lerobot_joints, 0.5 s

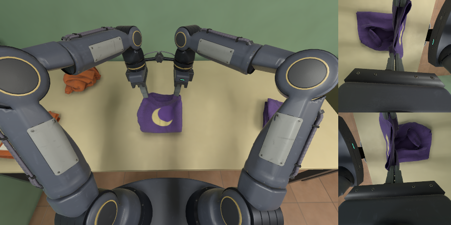R joints -3 41 36 77 -28 85 -46, 472 -31 217, -16 14 -98, 99 0 -16, 2. L joints -10 32 12 81 -14 81 -64, 472 97 216, -16 -14 -98, -99 0 16, 3. Torso joints 477. Base. Head 0 54. Camera 46 0 680, 58 0 -81, 0 -100 0
{"right_j1.pos": -2.8, "right_j2.pos": 41.2, "right_j3.pos": 36.4, "right_j4.pos": 76.6, "right_j5.pos": -27.6, "right_j6.pos": 84.7, "right_j7.pos": -46.4, "right_grip.pos": 2, "left_j1.pos": -9.9, "left_j2.pos": 31.9, "left_j3.pos": 11.6, "left_j4.pos": 80.6, "left_j5.pos": -14.2, "left_j6.pos": 81.1, "left_j7.pos": -63.7, "left_grip.pos": 2, "t1.pos": 476.5, "forward.pos": 0.0, "left.pos": 0.0, "turn_left.pos": 0.0, "pan.pos": -0.1, "tilt.pos": 54.3}

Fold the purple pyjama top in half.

{"right_j1.pos": -4.6, "right_j2.pos": 52.9, "right_j3.pos": 33.4, "right_j4.pos": 60.4, "right_j5.pos": -29.6, "right_j6.pos": 90.8, "right_j7.pos": -52.1, "right_grip.pos": 0, "left_j1.pos": -8.5, "left_j2.pos": 44.6, "left_j3.pos": 10.5, "left_j4.pos": 65.1, "left_j5.pos": -14.7, "left_j6.pos": 86.9, "left_j7.pos": -66.9, "left_grip.pos": 0, "t1.pos": 476.5, "forward.pos": 0.0, "left.pos": -0.1, "turn_left.pos": 0.0, "pan.pos": -0.1, "tilt.pos": 54.3}
